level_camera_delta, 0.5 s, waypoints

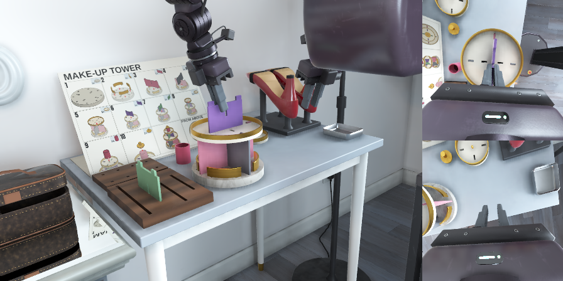R 253 238 987, -15 94 31, 90 0 44, 21. L 13 209 884, 26 95 19, 59 0 -81, 4. Base. Camera 389, -2 32 95, 100 6 0

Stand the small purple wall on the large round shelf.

R500500500 L500500500500500500524 B500500500
